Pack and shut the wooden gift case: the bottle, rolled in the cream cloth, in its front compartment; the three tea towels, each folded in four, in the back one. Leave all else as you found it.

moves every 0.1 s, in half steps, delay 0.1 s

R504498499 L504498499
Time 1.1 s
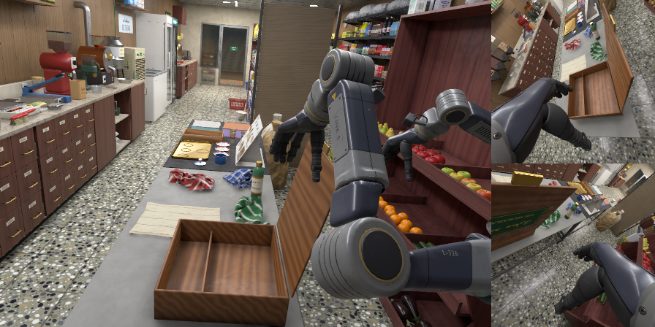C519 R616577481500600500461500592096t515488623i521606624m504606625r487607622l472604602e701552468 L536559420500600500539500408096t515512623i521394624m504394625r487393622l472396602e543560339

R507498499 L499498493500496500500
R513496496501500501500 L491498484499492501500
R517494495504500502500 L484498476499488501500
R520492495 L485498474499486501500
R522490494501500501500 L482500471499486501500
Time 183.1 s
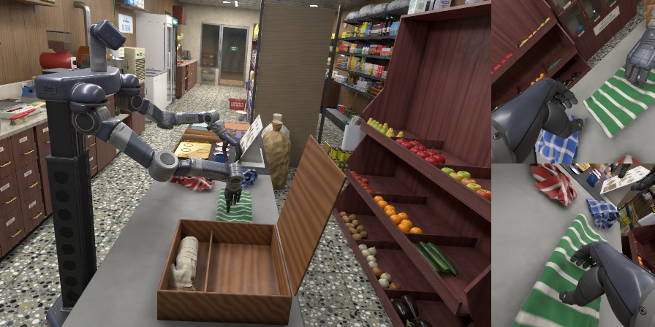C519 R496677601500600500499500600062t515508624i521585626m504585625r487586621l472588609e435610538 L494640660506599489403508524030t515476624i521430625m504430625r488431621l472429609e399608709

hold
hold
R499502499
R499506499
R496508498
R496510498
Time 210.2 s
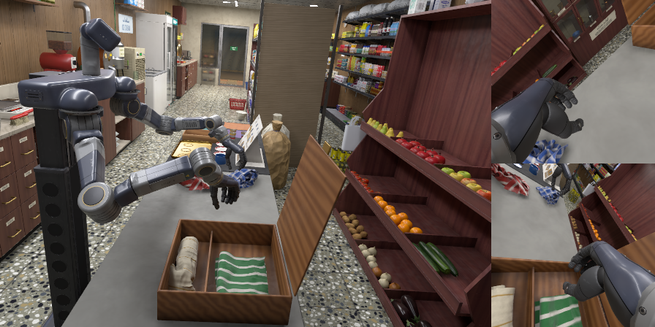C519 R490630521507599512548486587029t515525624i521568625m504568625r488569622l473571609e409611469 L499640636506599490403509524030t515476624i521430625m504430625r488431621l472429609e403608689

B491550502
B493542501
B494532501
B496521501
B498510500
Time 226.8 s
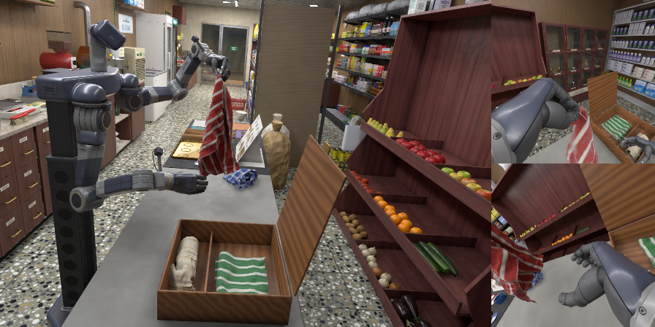C519 R461626553516532593599498483070t515504624i521589625m504589625r487590622l473591608e365648540 L477532626508568427409534522000t511459624i520450625m505453626r488453621l472451609e414565710

R490502506508508500500 L502462496496502501500
R490502504508508500500 L499466496496502501500e521492481
R491502505507506502500 L499470496497502500500e522498480
R493500504 L499480499
hold
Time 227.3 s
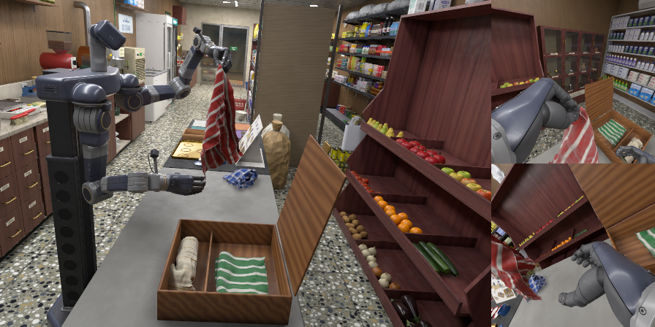C519 R459627555522526594597501477070t515504624i521589625m504589625r487590622l473591608e367648555 L477524625506566425409534523000t511459624i520450625m505453626r488453621l472451609e418561706

R496500498501500499500
hold
R497498500500500500500
L499500499
hold
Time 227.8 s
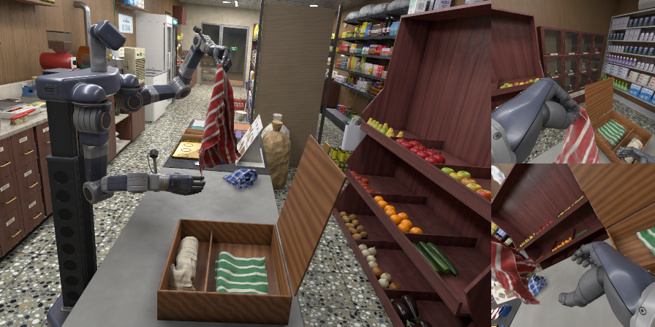C519 R459626555522526594597500477070t515504624i521589625m504589625r487590622l473591608e367648556 L477524625506566425409534523000t511459624i520450625m505453626r488453621l472451609e418561706

R499500499
hold
hold
L497498497
hold
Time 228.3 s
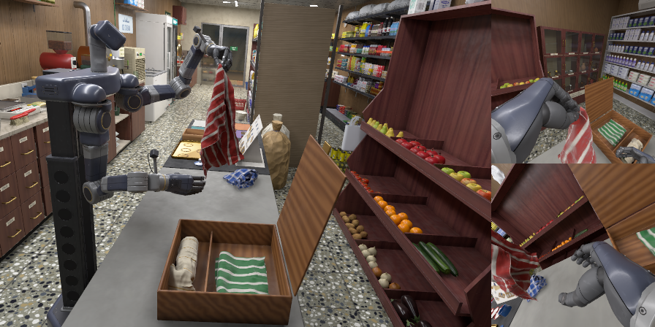C519 R459626555522526594597500477070t515504624i521589625m504589625r487590622l473591608e367648556 L477524625506566425409534523000t511459624i520450625m505453626r488453621l472451609e418561706

hold
hold
hold
hold
hold
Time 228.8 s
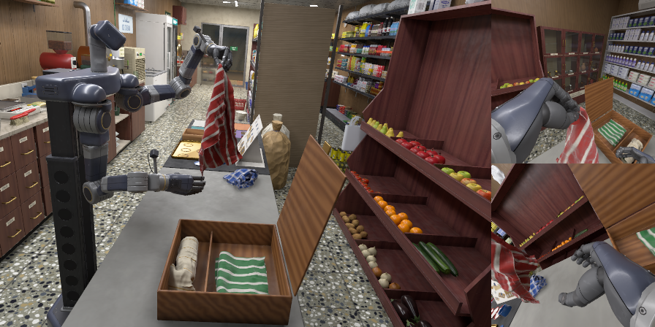C519 R459626555522526594597500477070t515504624i521589625m504589625r487590622l473591608e367648556 L477524625506566425409534523000t511459624i520450625m505453626r488453621l472451609e418561706

hold
hold
hold
hold
hold
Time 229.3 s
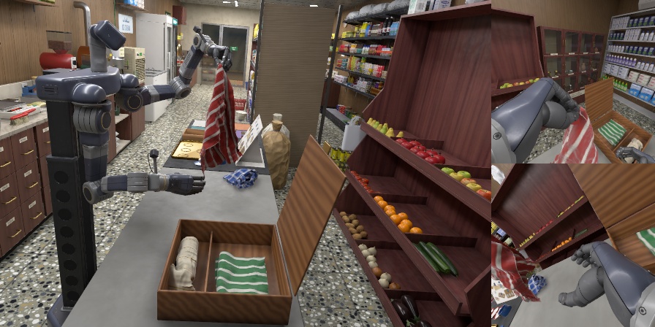C519 R459626555522526594597500477070t515504624i521589625m504589625r487590622l473591608e367648556 L477524625506566425409534523000t511459624i520450625m505453626r488453621l472451609e418561706

hold
hold
hold
hold
hold
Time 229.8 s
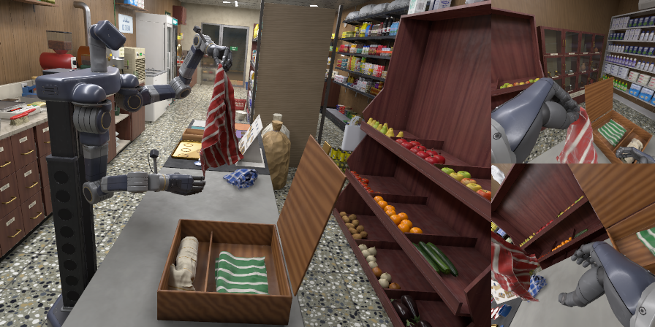C519 R459626555522526594597500477070t515504624i521589625m504589625r487590622l473591608e367648556 L477524625506566425409534523000t511459624i520450625m505453626r488453621l472451609e418561706

hold
hold
hold
hold
hold
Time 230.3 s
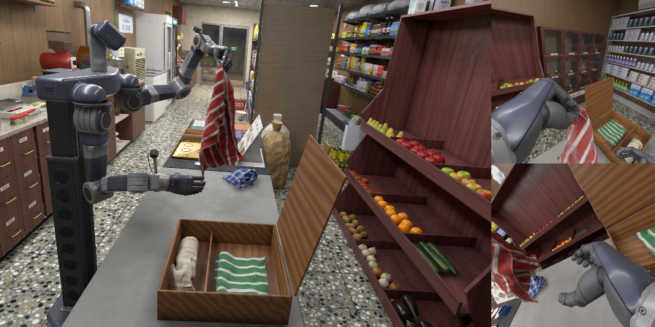C519 R459626555522526594597500477070t515504624i521589625m504589625r487590622l473591608e367648556 L477524625506566425409534523000t511459624i520450625m505453626r488453621l472451609e418561706

hold
hold
hold
hold
hold
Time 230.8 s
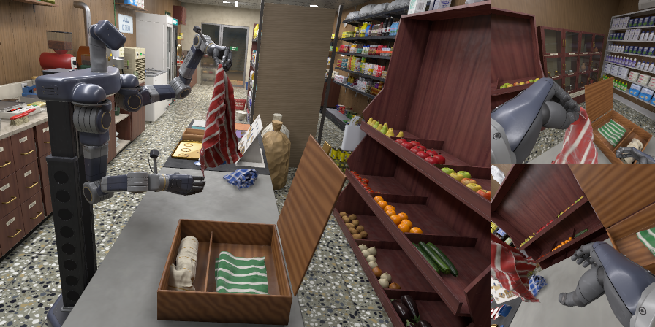C519 R459626555522526594597500477070t515504624i521589625m504589625r487590622l473591608e367648556 L477524625506566425409534523000t511459624i520450625m505453626r488453621l472451609e418561706

hold
hold
hold
hold
hold
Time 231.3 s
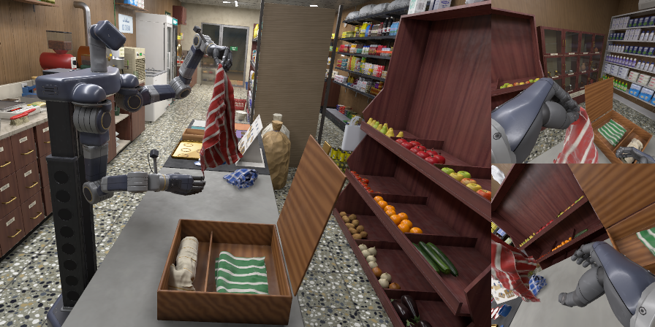C519 R459626555522526594597500477070t515504624i521589625m504589625r487590622l473591608e367648556 L477524625506566425409534523000t511459624i520450625m505453626r488453621l472451609e418561706

hold
hold
hold
hold
hold
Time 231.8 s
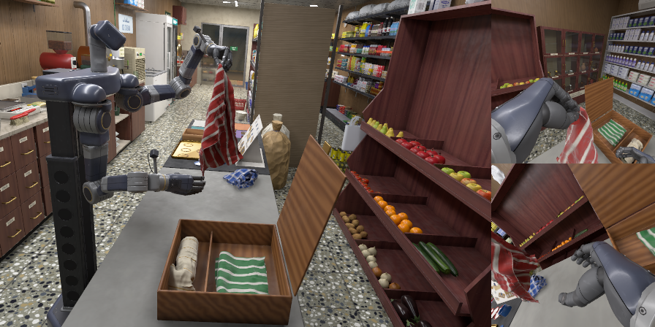C519 R459626555522526594597500477070t515504624i521589625m504589625r487590622l473591608e367648556 L477524625506566425409534523000t511459624i520450625m505453626r488453621l472451609e418561706

hold
hold
hold
hold
hold
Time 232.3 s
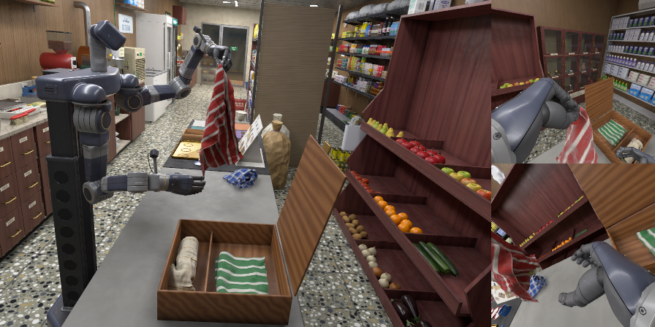C519 R459626555522526594597500477070t515504624i521589625m504589625r487590622l473591608e367648556 L477524625506566425409534523000t511459624i520450625m505453626r488453621l472451609e418561706

hold
hold
hold
hold
hold
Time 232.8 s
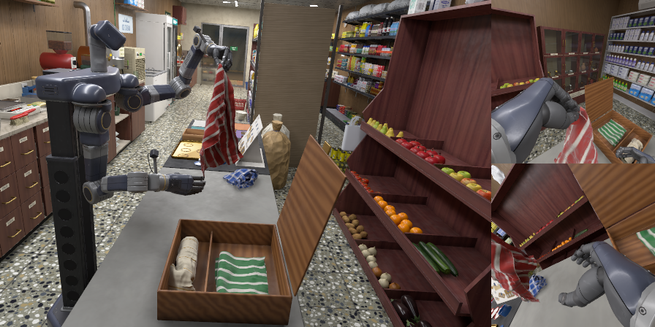C519 R459626555522526594597500477070t515504624i521589625m504589625r487590622l473591608e367648556 L477524625506566425409534523000t511459624i520450625m505453626r488453621l472451609e418561706

hold
hold
hold
hold
L496498498503504497500
L497498500503508495500
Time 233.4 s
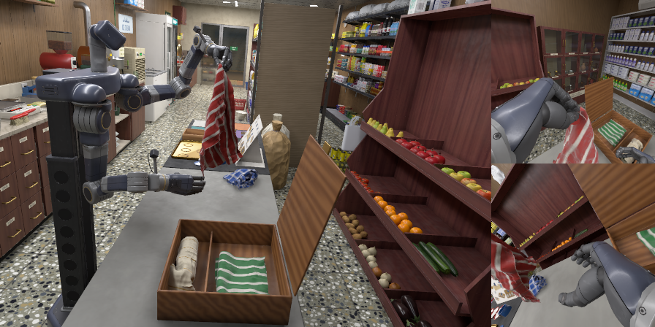C519 R459626555522526594597500477070t515504624i521589625m504589625r487590622l473591608e367648556 L477524625506567426409534523000t511459624i520450625m505453626r488453621l472451609e418561706

L497498500505510493500
L497498500506510495500
L497498500507512493500
L496498501508512491500
L497498503508514491500
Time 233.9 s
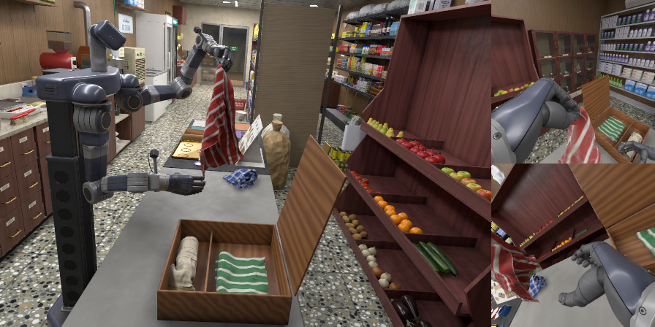C519 R459626555522526594597500477070t515504624i521589625m504589625r487590622l473591608e367648556 L477524626503570429414538534000t511459624i520450625m505453626r488453621l472451609e421562704

L499498501509514492500
L499496501510516491500
L497496500509516489500
L497498500509516489500
L497498503511518488500
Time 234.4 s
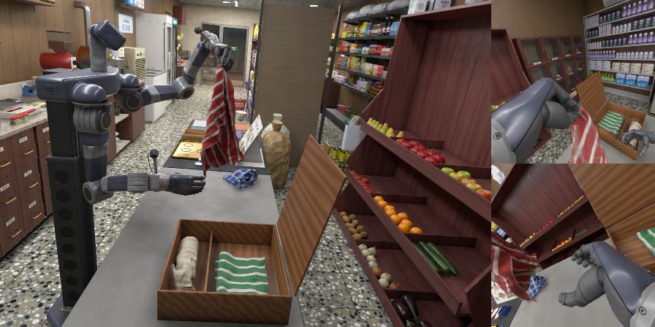C519 R459627555522526594597500477070t515504624i521589625m504589625r487590622l473591608e367648556 L477524626500576435424542549000t511459624i520450625m505452626r488453621l472451609e424561700

L497498503511520488500
L497498503511518488500
L497496500512518487500
L496496501513520488500
L496498501512520487500
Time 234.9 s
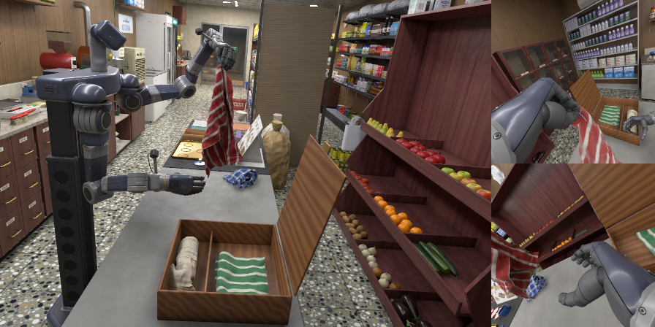C519 R459626555522526594597500477070t515504624i521589625m504589625r487590622l473591608e367648556 L477524628499582443439544566000t511459624i520450626m505452626r488453621l472451609e427557695

L496498501511520485500
L496498501511520485500
L496498501509518484500
L496498501507518481500
L494498503505518482500
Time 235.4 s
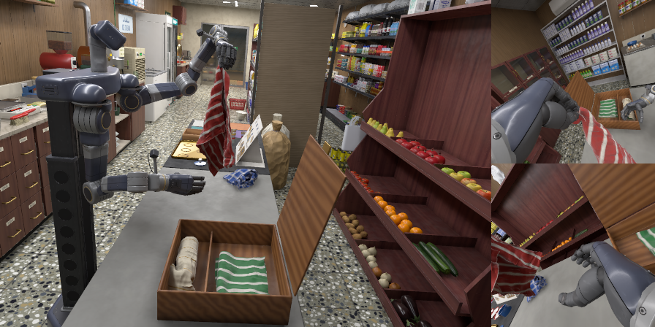C519 R459626555522526594597500477070t515504624i521589625m504589625r487590622l473591608e367648556 L477524629501588452459544579000t511459624i520450626m505452626r488453621l472451609e429555691

L494498503504516480500
L494500503504516480500
L494500503504516480500
L493498501502516482500
L493498501502516482500
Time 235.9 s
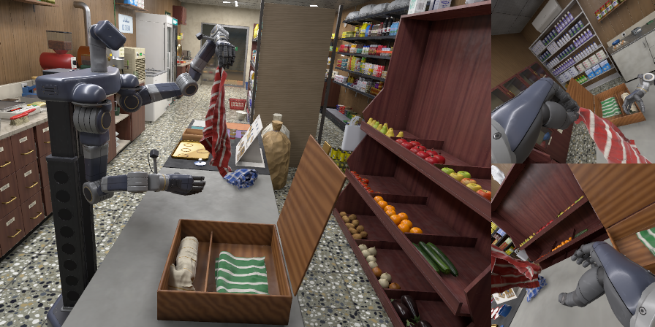C519 R459626555522526594597500477070t515504624i521589625m504589625r487590622l473591608e367648556 L477524630510588454480547586000t511459624i520450626m505452626r488453621l472451609e430555689

L496500501502514482500
L496500501502514482500
L494498503502514482500
L493498501504514483500
L493498501502512485500
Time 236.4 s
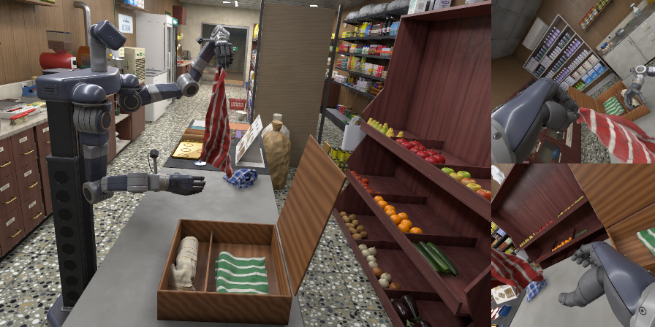C519 R459626555522526594597500477070t515504624i521589625m504589625r487590622l473591608e367648556 L476524630519587454501547588000t511459624i520450626m505452626r488453621l472451609e431555688

L494498500501512486500
L496500501502510487500
L496500501503510489500
L496498501503508489500
L494498500502508490500
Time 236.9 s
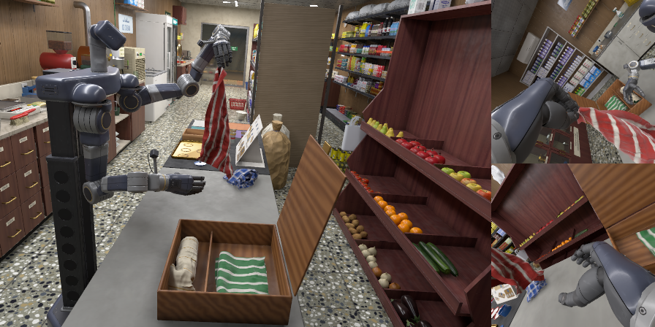C519 R459626555522526594597500477070t515504624i521589625m504589625r487590622l473591608e367648556 L476524631525585453515544588000t512459624i520450626m505452626r488453621l472451609e431555687

L494500500500506492500
L496500501500504494500
hold
hold
hold
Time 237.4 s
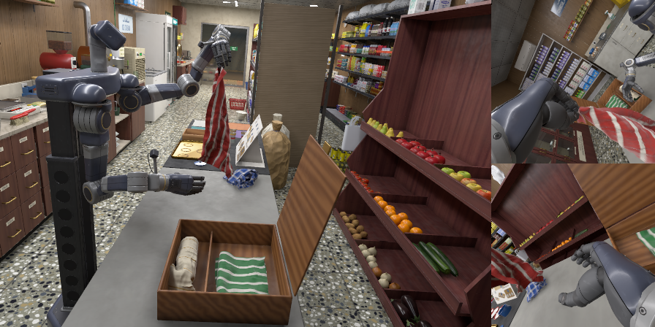C519 R459626555522526594597500477070t515504624i521589625m504589625r487590622l473591608e367648556 L476524631527584453521542588000t512459624i520450626m505452626r488453621l472451609e432555687

hold
hold
hold
hold
R497500503
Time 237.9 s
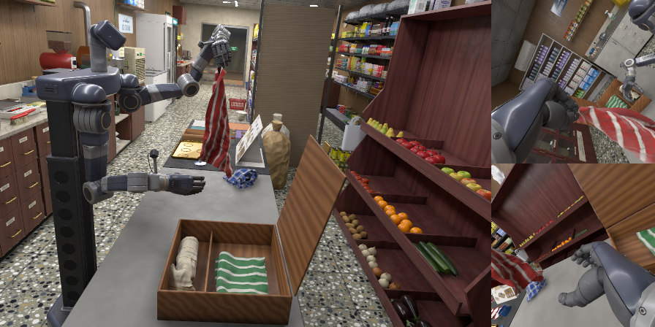C519 R459626555522526594597500477070t515504624i521589625m504589625r487590622l473591608e367648556 L476524631527584453521542588000t512459624i520450626m505452626r488453621l472451609e432555687

R497498511503502500500e496496517
R493496522504504502500e492492534
R491494535505506503500e487490549
R492492542508508503500e485486559
R492492548508508503500e483480568
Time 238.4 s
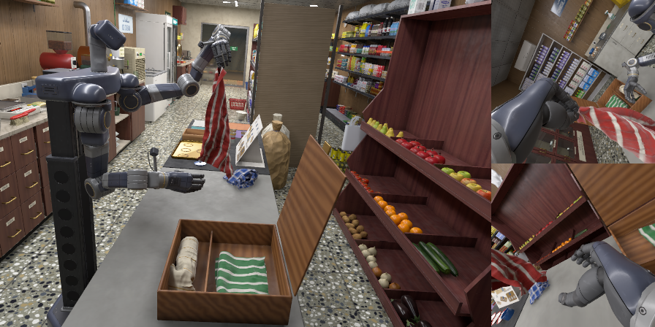C519 R458625562526522594596503473070t515504624i521589625m504589625r487590622l473591608e365645567 L476524631527584453521542588000t512459624i520450626m505452626r488453621l472451609e432555687

R490492552508510503500e480470577
R488492556510510505500
R488492559510510505500
R490490557510510505500
R491490559510510505500e464446567
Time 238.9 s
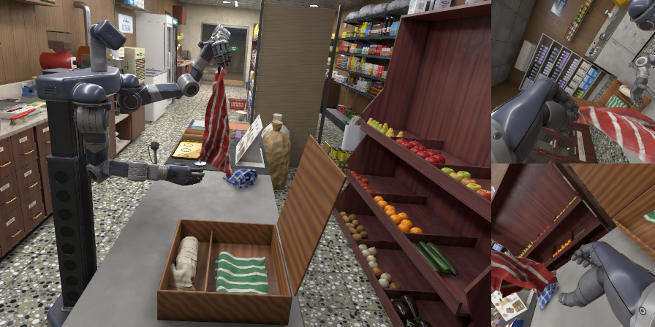C519 R456623578534515593593510464070t515504624i521589625m504589625r487590622l473591608e357635588 L476524631527584453521542588000t512459624i520450626m505452626r488453621l472451609e432555687

R494492556510510505500
R494492553508510506500
R494492548508510506500e472434552
R493492544508508506500e485424559
R495494537507508505500e495424555
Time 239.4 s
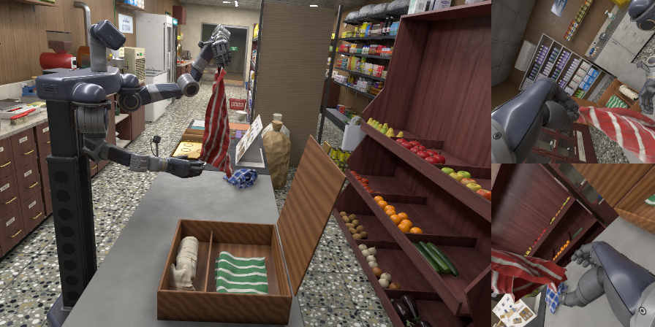C519 R456621592542510590588519457070t515504624i521589625m504589625r487590622l473591608e348617603 L476524631527584453521542588000t512459624i520450626m505452626r488453621l472451609e432555687

R498496528503506503500e500438543
R499496514501502501500e504466523
hold
hold
hold
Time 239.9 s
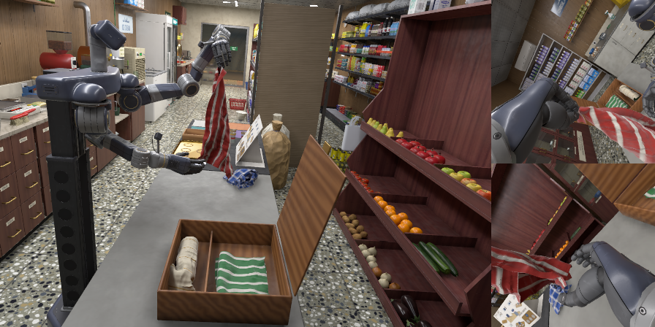C519 R456620596544509589587521455070t515504624i521589625m504589625r487590622l473591608e348608609 L476524631527584453521543588000t512459624i520450626m505452626r488453621l472451609e432555687

hold
hold
R497500497
hold
hold
hold
